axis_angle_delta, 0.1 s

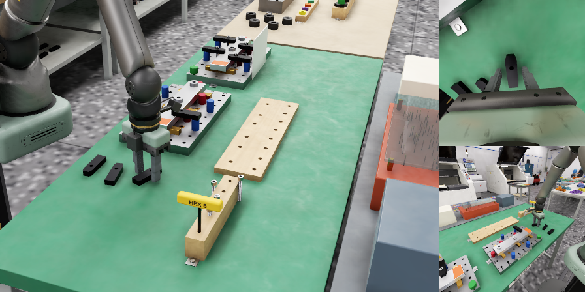R 74 -424 836, 0 0 -100, -1 -100 0, 45. Base. Camera -693 -1235 1547, 68 53 -50, 63 -78 3

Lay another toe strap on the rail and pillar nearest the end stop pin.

position: 0.0 0.0 0.0; gripper: 0.5
base: 0.0 0.0 0.0
